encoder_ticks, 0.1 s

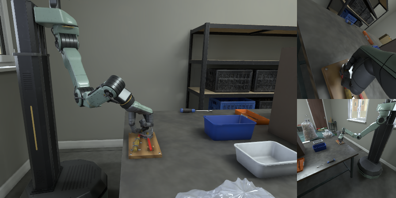R joints 65 39 74 41 -103 -81, 464 -506 29, 10 -10 -99, 89 46 4, 0, tips 22 44 127, 25 68 129, 8 52 86, -13 49 76. Torso joints 484. Base. Camera 316 -1266 361, 22 95 -22, 97 -22 1
2786,2489,2894,2511,878,1121,0,22,44,127,25,68,129,8,52,86,-13,49,76,484,0,0,2048

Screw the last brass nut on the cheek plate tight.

2786,2410,3025,2470,976,1338,0,24,57,121,28,56,122,8,52,82,-13,49,74,484,0,0,2048
